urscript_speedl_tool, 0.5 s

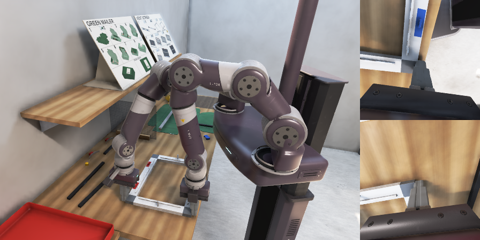R -179 661 686, -4 100 -1, -97 -4 23, 0. L 79 661 628, 5 100 -1, 97 -5 -24, 0. Base. Camera 681, 2 44 90, 100 -4 0

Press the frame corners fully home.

speedl(in_tool([0.000, -0.007, 0.001, 0.00, 0.00, 0.00]), a=5) # right
rq_move(255) # right
speedl(in_tool([0.000, -0.006, 0.000, 0.00, 0.00, 0.00]), a=5) # left
rq_move(255) # left
set_base([0.000, 0.000, 0.000])
